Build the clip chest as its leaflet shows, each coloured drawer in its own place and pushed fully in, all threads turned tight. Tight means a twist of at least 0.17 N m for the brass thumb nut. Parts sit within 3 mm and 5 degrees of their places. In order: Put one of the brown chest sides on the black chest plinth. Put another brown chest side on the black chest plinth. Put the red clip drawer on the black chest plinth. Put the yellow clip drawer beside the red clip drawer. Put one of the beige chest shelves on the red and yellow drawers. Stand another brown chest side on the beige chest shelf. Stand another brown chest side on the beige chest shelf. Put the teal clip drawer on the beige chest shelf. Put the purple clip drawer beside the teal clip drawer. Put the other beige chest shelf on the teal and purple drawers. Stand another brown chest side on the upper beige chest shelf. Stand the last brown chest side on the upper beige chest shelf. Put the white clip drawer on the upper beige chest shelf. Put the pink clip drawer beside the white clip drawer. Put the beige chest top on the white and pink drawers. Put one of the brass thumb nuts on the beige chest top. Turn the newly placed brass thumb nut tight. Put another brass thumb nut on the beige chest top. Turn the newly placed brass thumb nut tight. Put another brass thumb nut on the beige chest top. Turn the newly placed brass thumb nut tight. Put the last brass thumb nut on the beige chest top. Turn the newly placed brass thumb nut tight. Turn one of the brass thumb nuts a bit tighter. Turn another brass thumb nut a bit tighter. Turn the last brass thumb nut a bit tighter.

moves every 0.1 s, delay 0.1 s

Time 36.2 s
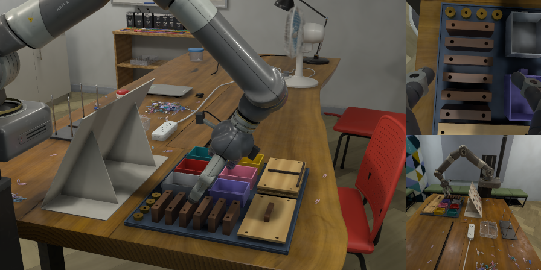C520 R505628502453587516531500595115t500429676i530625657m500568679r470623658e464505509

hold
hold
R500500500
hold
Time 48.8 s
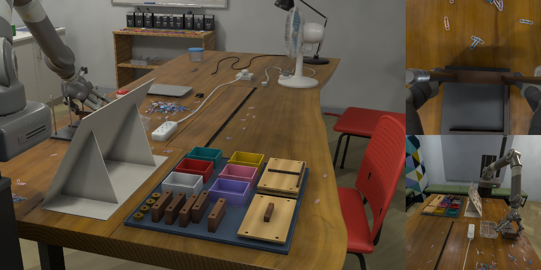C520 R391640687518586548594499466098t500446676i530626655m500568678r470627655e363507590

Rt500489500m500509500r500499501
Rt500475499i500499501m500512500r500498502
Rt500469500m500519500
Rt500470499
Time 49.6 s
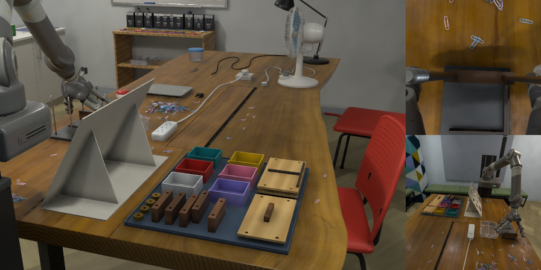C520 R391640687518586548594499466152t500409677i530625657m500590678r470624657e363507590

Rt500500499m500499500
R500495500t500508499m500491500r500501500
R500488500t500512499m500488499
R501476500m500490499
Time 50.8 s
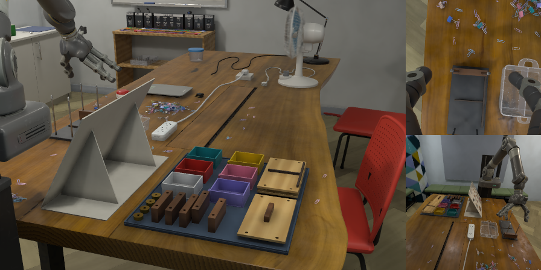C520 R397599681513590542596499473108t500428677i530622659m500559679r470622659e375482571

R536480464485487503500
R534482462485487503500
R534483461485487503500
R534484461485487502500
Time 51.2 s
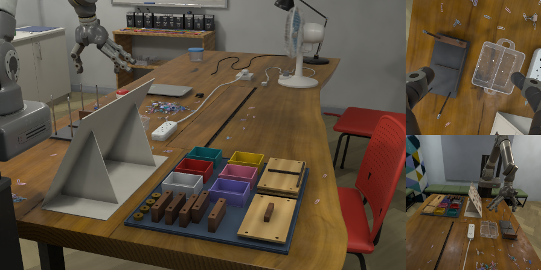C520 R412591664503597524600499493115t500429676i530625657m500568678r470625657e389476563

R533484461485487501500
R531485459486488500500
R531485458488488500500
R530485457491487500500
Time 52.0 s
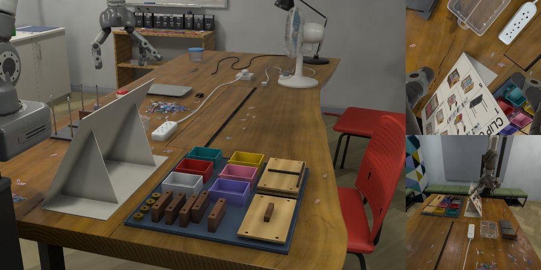C520 R438577626500600501595499531115t500429676i530625657m500568678r470625657e396467545

R527487453499488500500
R526489453498488500500
R525492453498488500500
R525494452499489500500
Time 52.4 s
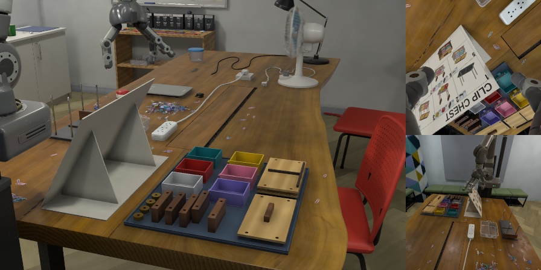C520 R450572605500600501588499548115t500429676i530625657m500568678r470625657e395463532

R524496451499489500500
R523499450499488500500
R523501451500488501500
R523502451501489502500
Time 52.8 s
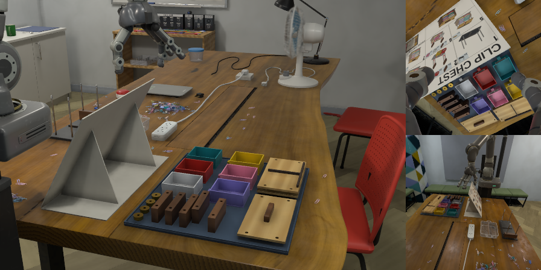C520 R460571583500600501577499564115t500429676i530625657m500568678r470625657e394461522

R522504450502489502500
R521510451503489504500
R519519453504490506500
R518528457505491507500
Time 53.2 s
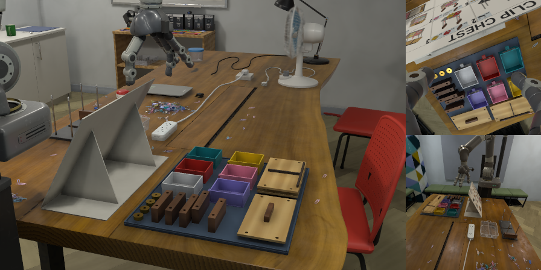C520 R469576561493600506565500576115t500429676i530625657m500568678r470625657e396461519

R517532459505491507500
R516534460505492507500
R515536461505492507500
R514537462505492507500
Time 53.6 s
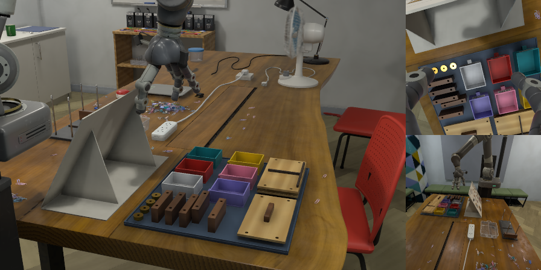C520 R476591544480597513555500584115t500429676i530625657m500568678r470625657e411465524

R513537461504492507500
R513537461504492507500
R513537462504493507500
R513537462504493507500
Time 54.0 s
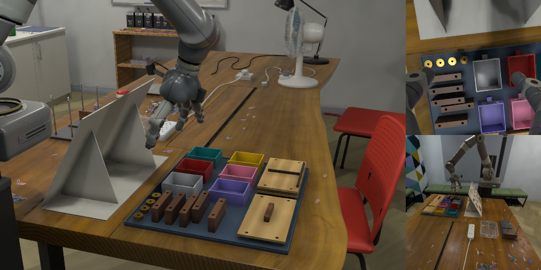C520 R481606529469594516545500589115t500429676i530625657m500568678r470625657e428472525

R513537462503492507500
R512536463502493507500
R510535466502493506500
R507529475502495504500
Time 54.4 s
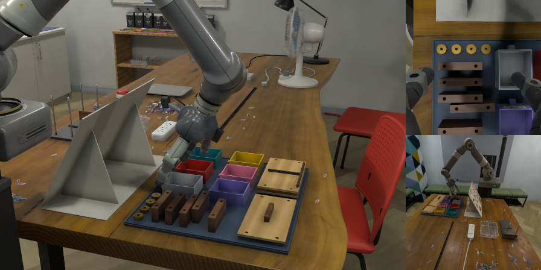C520 R486624510455588516533500594115t500429676i530625657m500568678r470625657e453491519

R504521487501498502500
R502511495
R500504499
R500500500
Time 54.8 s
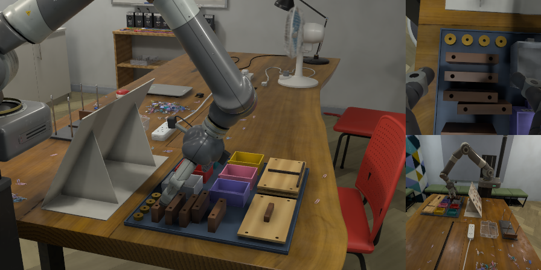C520 R488630507452586516531500595115t500429676i530625657m500568678r470625657e458497517

hold
hold
R500504500
R500510500500499500500
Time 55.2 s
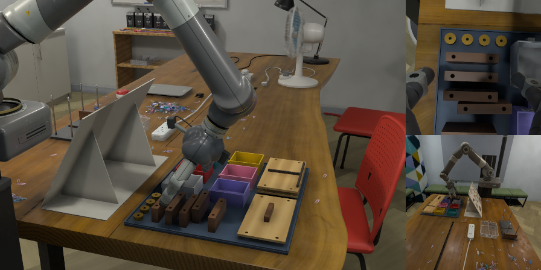C520 R488631507453587516531500595115t500429676i530625657m500568678r470625657e458497517

R500516500
R500520500
R500519500
R500515500
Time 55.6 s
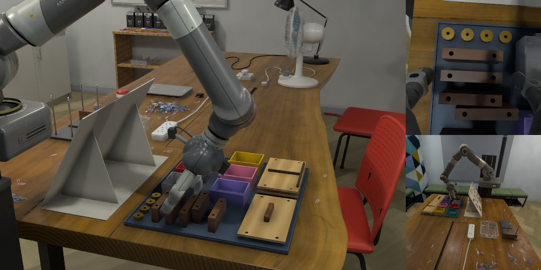C520 R488637507452586516531500595115t500429676i530625657m500568678r470625657e461501517

R500509500
hold
hold
Rt500502500i500501499m500498500r500501499
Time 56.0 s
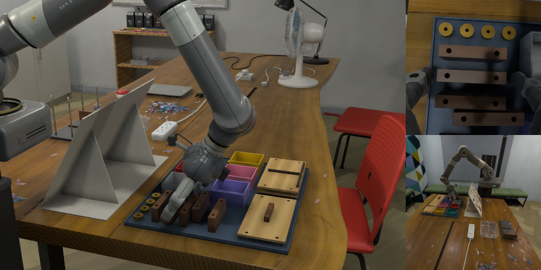C520 R488641507452587516531500595115t500429676i530625657m500568678r470625657e463504517

Rt500513501m500487501
Rt500513501
Rt500512501i500501499m500487501
Rt500510500m500491500
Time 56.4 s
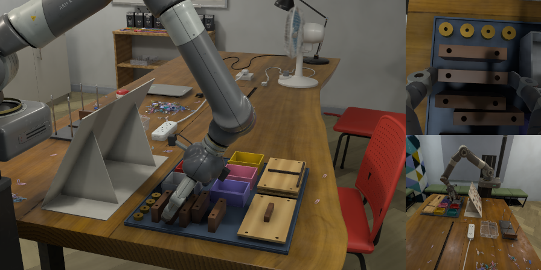C520 R488641507453587516531500595097t500439677i530626656m500559679r470626656e463503517

Rt500512500m500487500
Rt500513500
Rt500516499
Rt500518499
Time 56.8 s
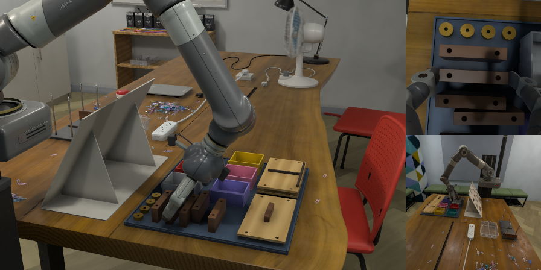C520 R488641506453587515531500595095t500441677i530626655m500559679r470626656e463503517

Rt500520499
Rt500520499
hold
hold
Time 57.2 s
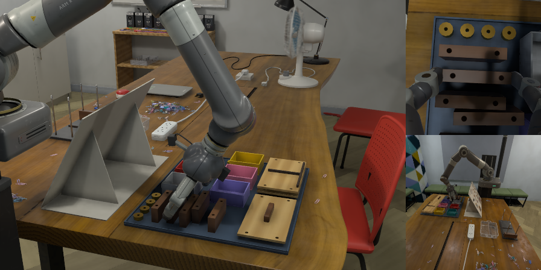C520 R488641507453587516531500595094t500446677i530626655m500564678r470626656e463503516

R500493500
R499484501
R498470504499499500500
R497458509499498499500
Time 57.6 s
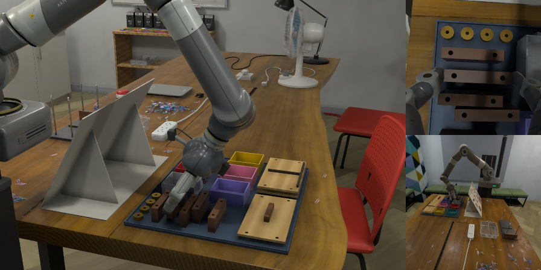C520 R487634507453587515530500595094t500447677i530626655m500565678r470626656e459498517

R495454519499496496500
R491455529498494494500
R490457535498493493500
R489458536498492492500
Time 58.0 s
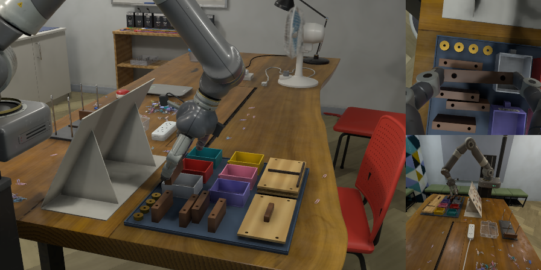C520 R484614519460591509522500597094t500447677i530626655m500565678r470626656e442482523

R488458535498492492500
R488458535499492492500
R487459536499492492500
R486460536499492492500
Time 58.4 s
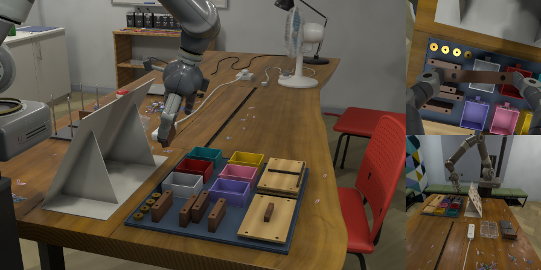C520 R479595534473596503510500599094t500447677i530626655m500565678r470626656e420468524

R485461536500492491500
R485461536500491491500
R483464538500490490500
R481468540500490490500
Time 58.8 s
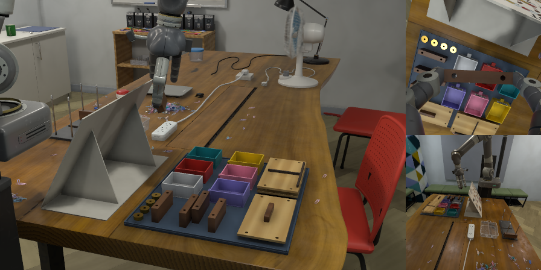C520 R473578550488599500496500600094t500448677i530626655m500565678r470626656e401461519

R478472542501489491500
R476476544502488492500
R474483545501488495500
R473489545500487498500
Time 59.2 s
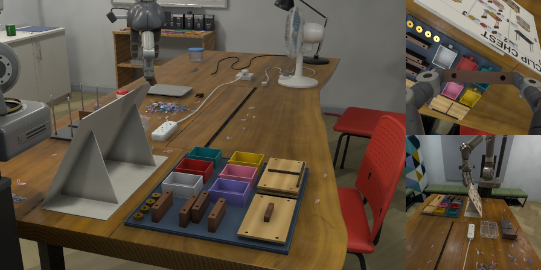C520 R464569567500600500481500598094t500448677i530626655m500565678r470626656e391460515

R472494546500487500500
R469497545501486501500
R467500543501486501500
R466503542501486501500
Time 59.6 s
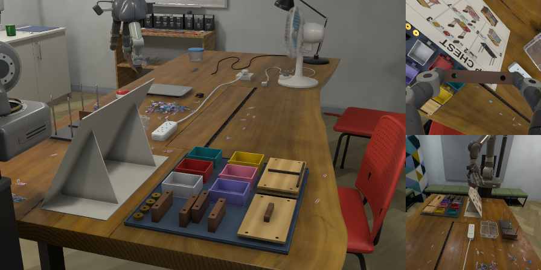C520 R450566587500600500461500592094t500448677i530626655m500565678r470626656e390460518

R464509540501486501500
R464514538501487500500
R463517536501487500500
R462519534500486501500
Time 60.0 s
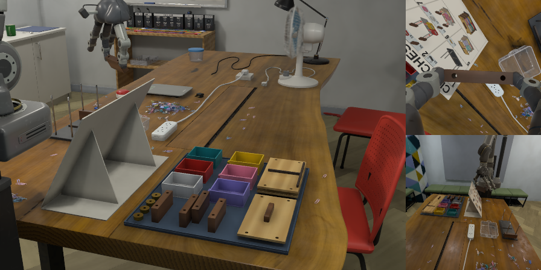C520 R432572607500600500441500580094t500448677i530626655m500565678r470626656e392461527

R461520533498486503500
R460520532496487505500
R459520530494487507500
R459521528492487509500
